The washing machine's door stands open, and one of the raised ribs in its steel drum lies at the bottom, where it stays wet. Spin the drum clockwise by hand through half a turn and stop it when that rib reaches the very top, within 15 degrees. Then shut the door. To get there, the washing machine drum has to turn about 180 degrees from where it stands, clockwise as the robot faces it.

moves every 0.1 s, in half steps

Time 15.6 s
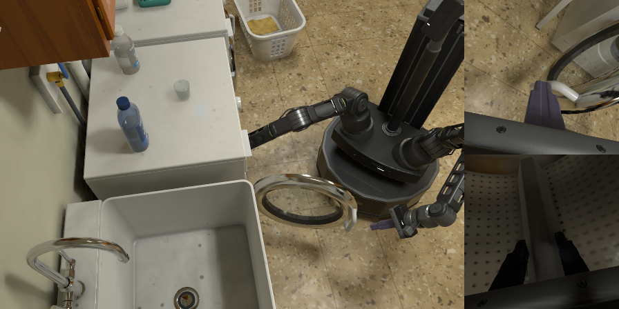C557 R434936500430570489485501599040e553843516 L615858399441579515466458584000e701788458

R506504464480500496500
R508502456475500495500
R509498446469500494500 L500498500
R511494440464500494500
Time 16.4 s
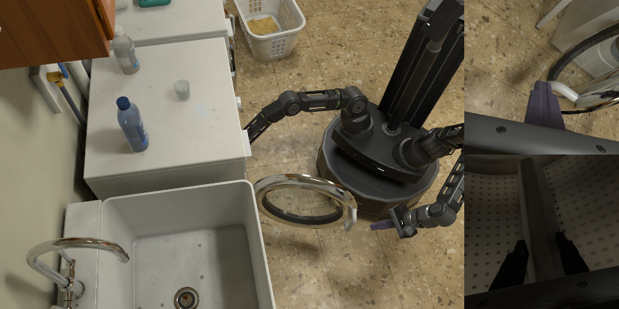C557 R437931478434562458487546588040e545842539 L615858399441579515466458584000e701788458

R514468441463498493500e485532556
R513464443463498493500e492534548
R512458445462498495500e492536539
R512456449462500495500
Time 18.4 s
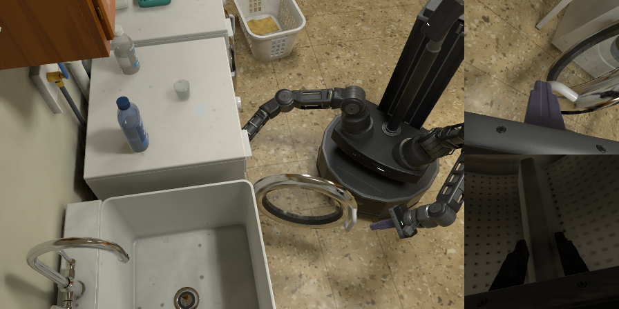C557 R441869455439474425505593464039e543867561 L615858399441579515466458584000e701788458

R498440524463498496500 L502500501
R498442529463498496500
R498442533463500496500
R498444537464500494500
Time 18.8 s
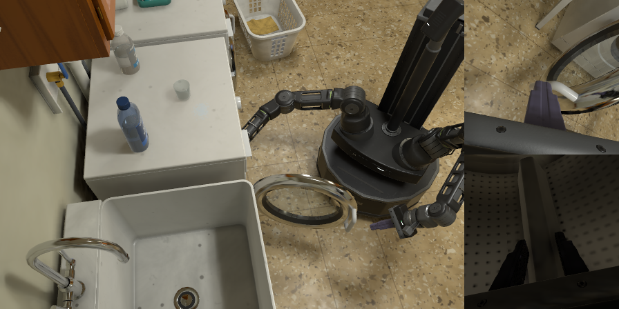C557 R440858460439459433508581442039e543869561 L615858399441579515466458584000e701788458

R496448541464500494500
R494452544463500496500
R494456547463500496500
R497466539471500495500e504518502
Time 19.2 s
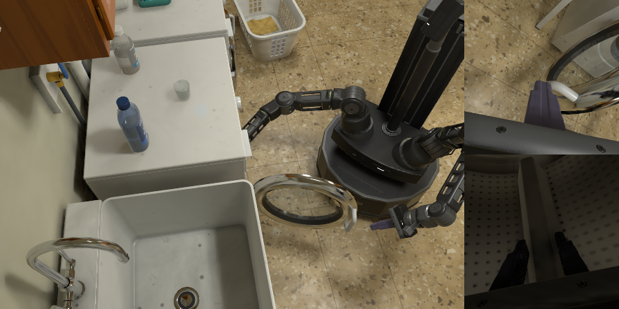C557 R439848470437444446512562422039e544871562 L615858399441579515466458584000e701788458

R498482520e501514498
R501496503
hold
hold
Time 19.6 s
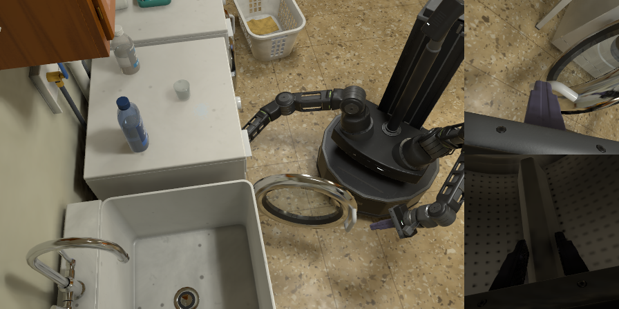C557 R438846473436442450512557418039e544873562 L615858399441579515466458584000e701788458

hold
hold
R502492505496500500497
R499486513489500499500
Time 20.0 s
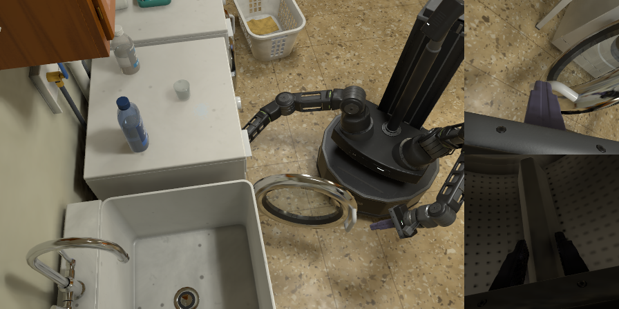C557 R438846473436441452513554417038e544873562 L615858399441579515466458584000e701788458

R498478524483500498500
R498474533479500497500
R497472539474500497500
R494474544471500498500
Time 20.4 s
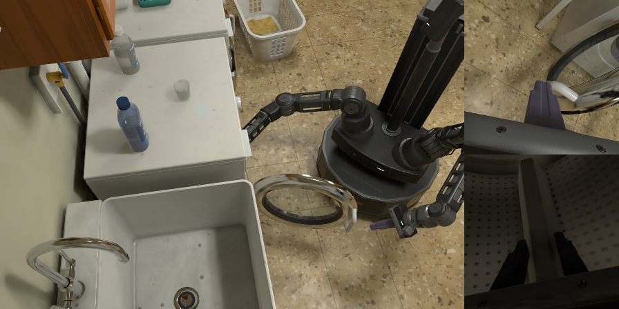C557 R437842481434436462514540409038e545875563 L615858399441579515466458584000e701788458

R494474549470500497500
R495478550470500497500
R494480549470500497500
R494484549471500495500
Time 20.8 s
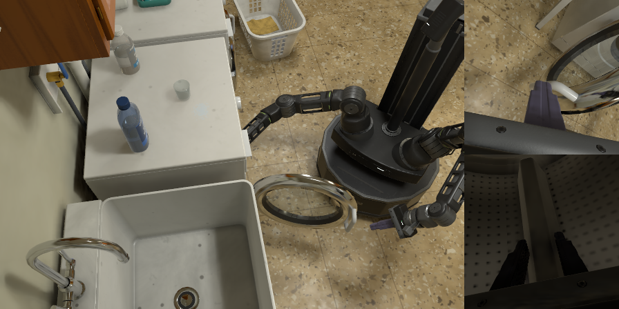C557 R435838492432430477515517403038e545877562 L615858399441579515466458584000e701788458

R495488545474500497500
R495490538479500497500
R496490528485500498500
R498490520489500499500e502510496
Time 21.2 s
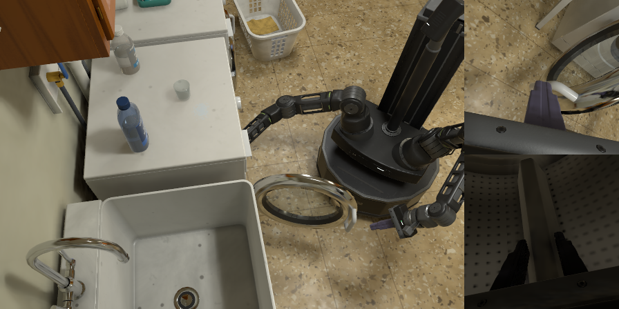C557 R434838499430430488515502401038e546879562 L615858399441579515466458584000e701788458

hold
R501490503499500502500
hold
hold
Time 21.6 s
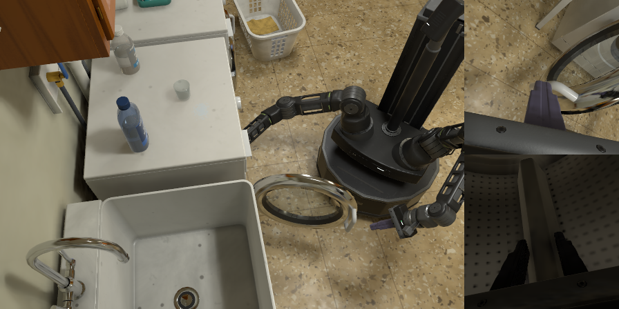C557 R434838500430429489515500401038e546880562 L615858399441579515466458584000e701788458

R504500500500500500540 L492496502502502505500
R508510502501500498540 L479492505502504508500
R515530502500500496540 L468490508503504511500
R526552503501500494540 L458486513506506515500
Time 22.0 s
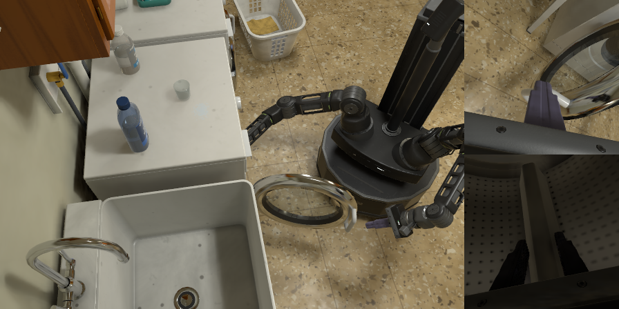C557 R436842500428431489515500401043e547882564 L609857401436575519471454584000e700788457

R538564505502500492540 L453488515506506515500
R552568508501500489540 L452490517504504514500
R565566511501500487540e537550553 L453492520504504514500
R572558510502500488540e543550554 L453492520504504514500
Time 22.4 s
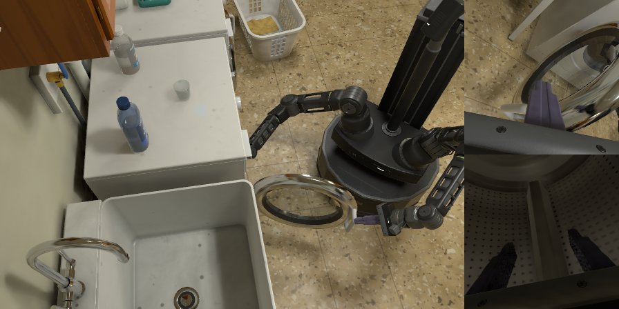C557 R448857502422438488515500401079e553891574 L598855405430567524479449583000e696790454

R578548511502500488535 L453492520502504513500
R585540512501500489500 L454494521503504511500
R586530513501500489500 L454494521503504511500
R589524513501500489500e534504551 L455496523502502508500
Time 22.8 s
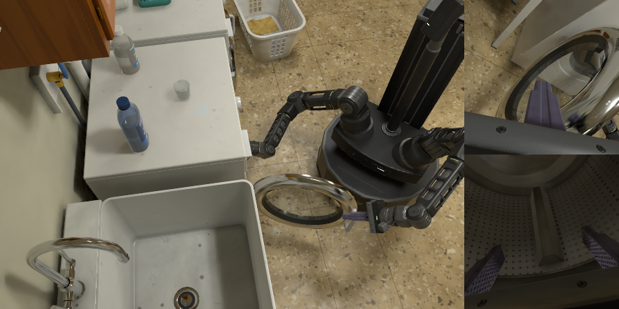C557 R467865505417446488515500401109e564899586 L588854409426561528486446583000e692792452

R591518514502500492500e532496550 L462496520502502508500
R588514514502500492500 L468496517502502508500
R577508510502500492500 L475498512
R560502508501500494500 L484498509501502503500
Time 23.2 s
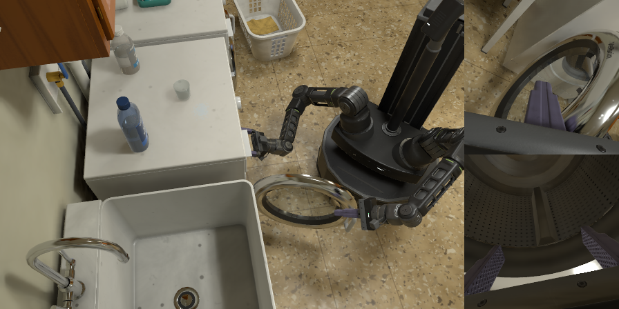C557 R485868508413452486515500401109e571899596 L581854412424558529489444582000e690792451

R534500505 L492498507
hold
hold
hold
hold
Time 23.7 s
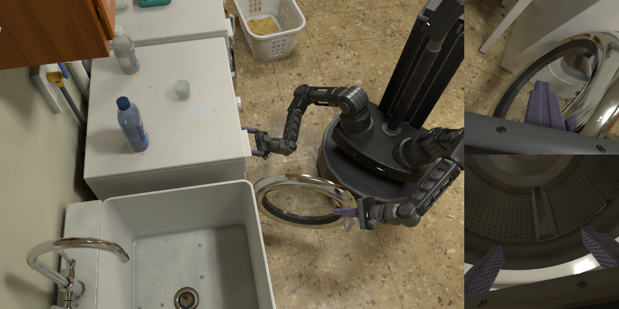C557 R487869508413453487515500401109e573900597 L580854413424557530490444582000e689793451

hold
R501498498 L501498498
hold
L503498499
hold
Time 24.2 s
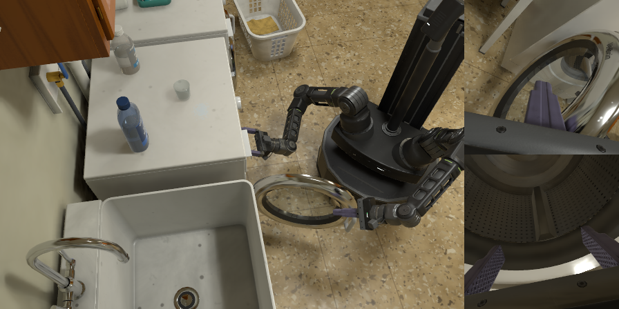C557 R487869508413453487515500401109e573900597 L580853413424557530490444582000e689793451

hold
hold
R519482511498498508500 L503498515500498500500
R538466523495496518500 L505498532500496500500
R543446542494494524500 L512498545499502502500
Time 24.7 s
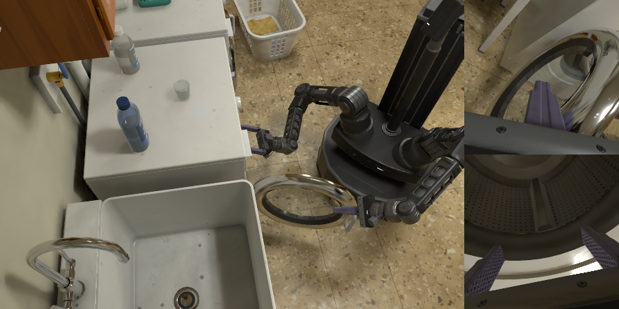C557 R491865510416447486517499401109e575899600 L581853416423557529489444582000e691791453

R542430557493492528500e530472549 L520498555500510500500
R536424563493492528500e534466551 L524498568498518499500
R529422568494494527500e531460547 L524498584499524497500
R521422569493494526500e529456543 L521498594497530496500
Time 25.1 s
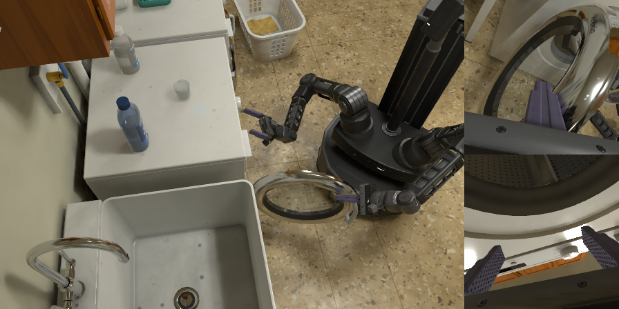C557 R499850524429431485522499402109e582891611 L585853431427558537498445583000e696788458

R516420570494494524500e529456539 L517500601496534495500
R511420570495494522500e527458533 L513500605494534494500
R510422569495496522500 L507500607494532494500
R507422570496496520500 L498500606496528495500
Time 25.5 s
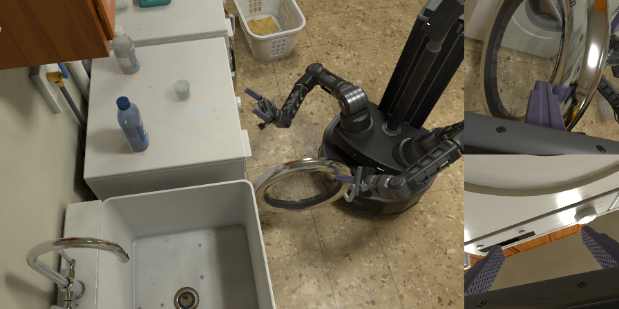C557 R501833539442420485527499404109e588881619 L587854454441562551517448584000e697786461

R505420569496496520500 L493498604496522498500
R503420568494496519500 L487498602497514501500
R502420567495496518500 L479498600497508501500
R501420564496496516500e517496507 L473498599500506500500
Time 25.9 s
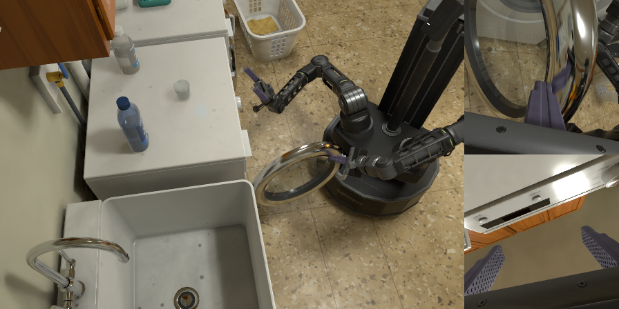C557 R502815554455412486531500405109e592872623 L584854476448564556526450583000e696785465

R499420564496496511500e518538496 L466498598502506501500
R495422566e520552493 L461498595501504503500
R495422563e515536494 L454498591499504502500
R496420562500502500500e508514498 L449498588499504502500
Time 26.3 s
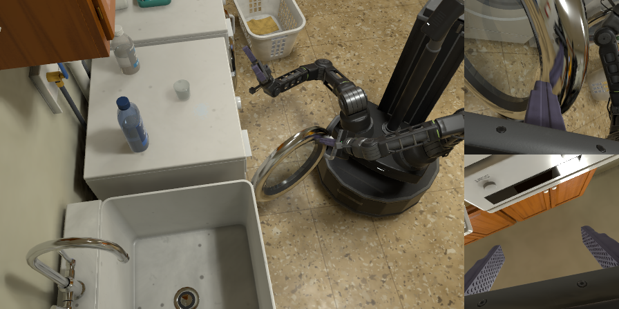C557 R500795570460409486532500405109e596880623 L574854500450564558530450581000e687785468

R493420558e501492503 L442498584500502504500
R495428550e497480505 L437496582
R496438541e497480505 L432498577499498506500
R497452530e496484503 L426496571499496511500
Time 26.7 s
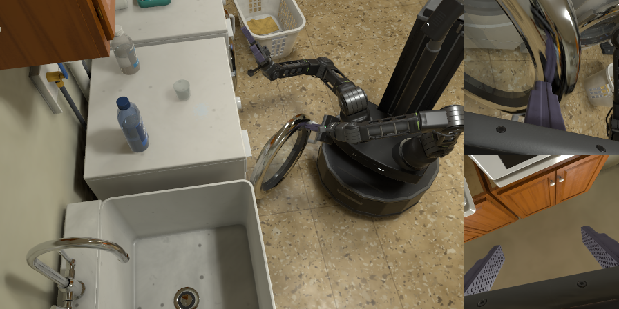C557 R499781580460409486532500405109e596875624 L560854518448563557532452582000e674787472

R500466521 L420496566498492515500
R501482510 L415496558499486518500
L413496555500484521500
L408496547497484521500
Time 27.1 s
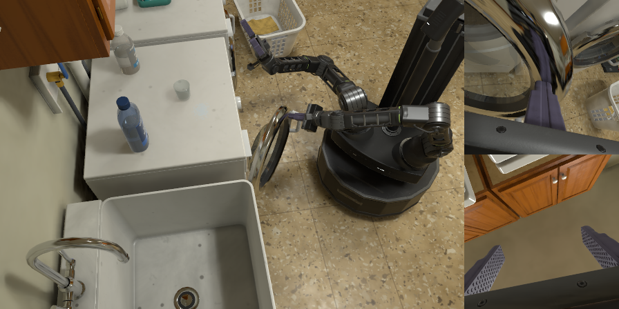C557 R499778582460409487532500405109e596874624 L543853530437557553530456584000e665789476

L405496544497486521500
L402494537499486522500
L401494530499486522500
L408494522498488520500
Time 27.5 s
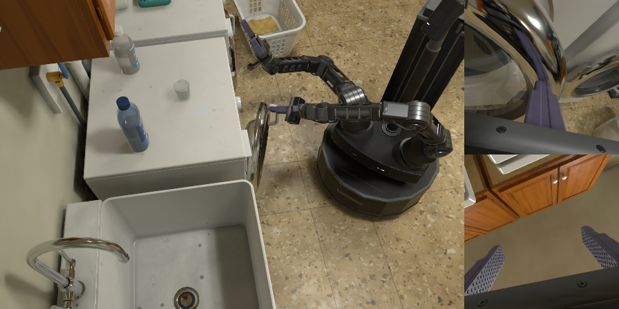C557 R499778582460409487532500405109e596874624 L522853539425548545528462588000e651797484

L420496513498490520500
L433496506499490518500
L442496502498490515500
L452496501499492513500
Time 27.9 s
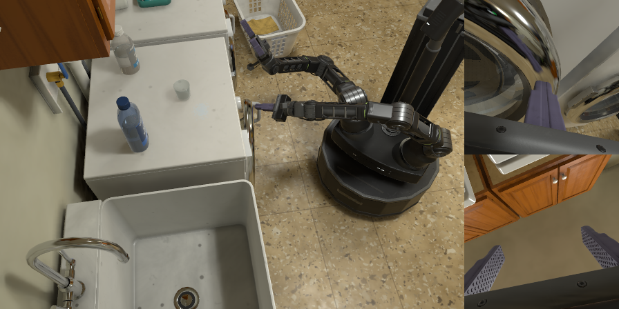C557 R499778582460409487532500405109e596874624 L507853542417539539526466590000e641805490

L458496497499494511500
L465496497499494511500
L473496499500496509500
L477498496499496506500
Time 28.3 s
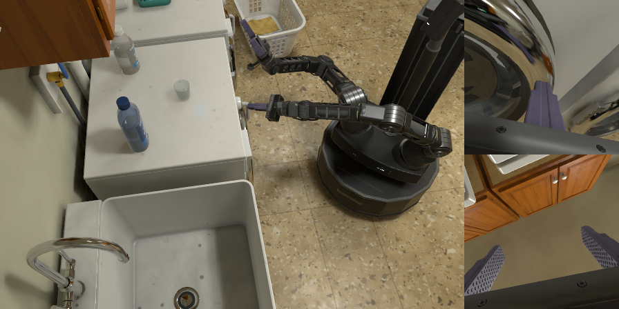C557 R499778582460409487532500405109e596874624 L499853543413534536525468591000e637811492

L480496498499496506500
L490498501
hold
L501498498
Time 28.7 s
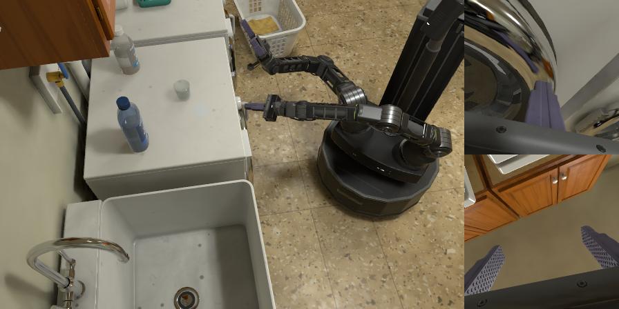C557 R499778582460409487532500405109e596874624 L496852542411532534525469592000e635813493

hold
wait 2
L518494496
L537488491500500500540
L556482485500500500540
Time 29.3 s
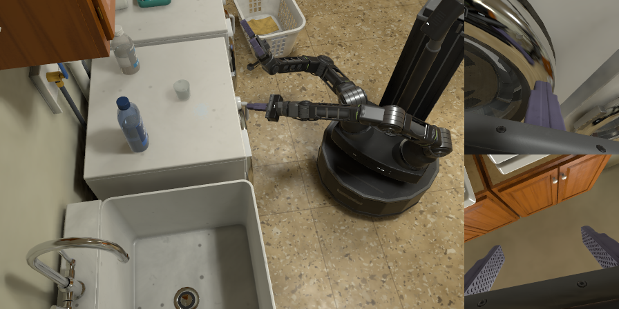C557 R499778582460409487532500405109e596874624 L500851541411531534524469592000e638810490

L570482484500500500540
L577480485500500500540
L575482484500500500540e548462454
L567484487500500500540e545470461
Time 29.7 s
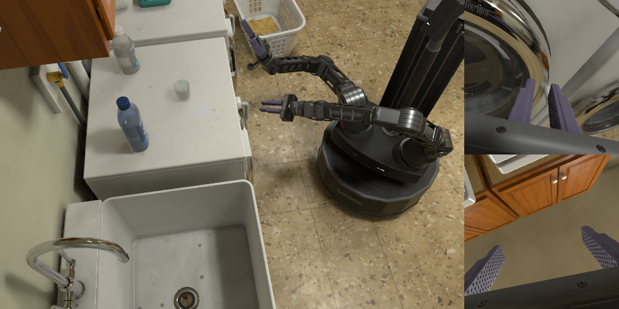C557 R499778582460409487532500405109e596874624 L516847538411531534524469592025e648800479

L557488488500500500540e541476472
L543490492498500499540e532482483
L529492493499500497540e522486489
L515496497501502498540e511492497
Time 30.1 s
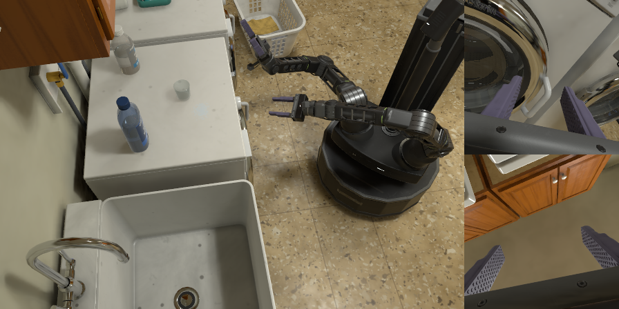C557 R499778582460409487532500405109e596874624 L526845536411531534524470592066e656796473

L505498498500502500540
L503500499500500500540
hold
hold
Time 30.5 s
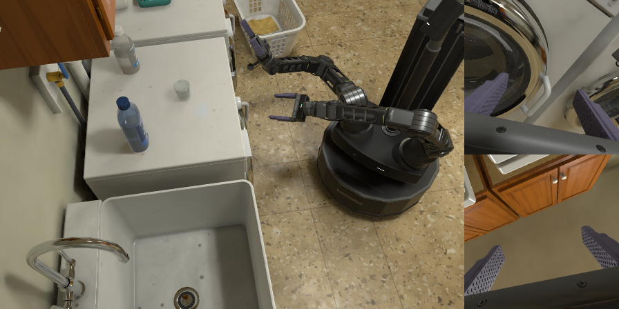C557 R499778582460409487532500405109e596874624 L526845536411532534524470592097e656796474

hold
hold
hold
hold
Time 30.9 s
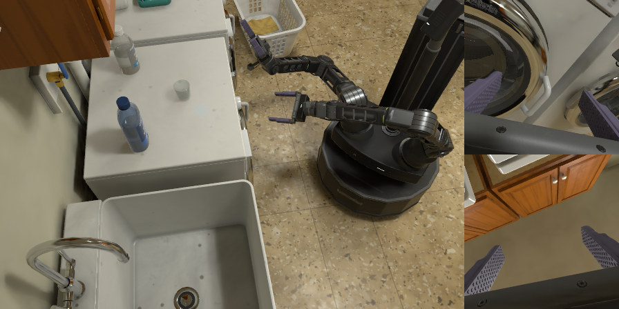C557 R499778582460409487532500405109e596874624 L526845536411532534524470592110e656796474

hold
hold
hold
hold
